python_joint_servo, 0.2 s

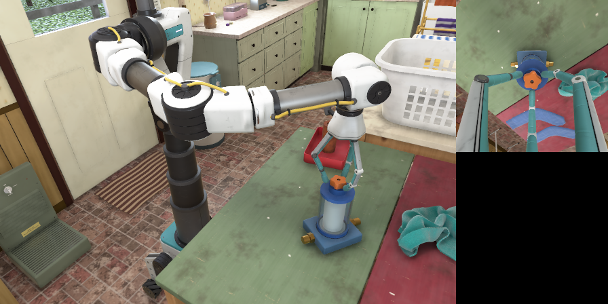R joints 83 24 -80 66 -99 94 -160, 634 -73 210, 0 0 -100, 93 36 0, 47, tips 0 -30 199, 26 15 199, -26 15 199. Torso joints 439. Camera 785 -776 771, -48 68 -56, 84 54 -7
arm.servo_j([1.448, 0.418, -1.395, 1.147, -1.732, 1.633, -2.799])
arm.gripper.move(0.047)
arm.move_thumb(0.000, -0.030, 0.199)
arm.move_index(0.026, 0.015, 0.199)
arm.move_middle(-0.026, 0.015, 0.199)
torso.move(0.439)

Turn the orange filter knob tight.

arm.servo_j([1.448, 0.417, -1.396, 1.146, -1.731, 1.634, -2.811])
arm.move_thumb(0.000, -0.030, 0.200)
arm.move_index(0.025, 0.014, 0.199)
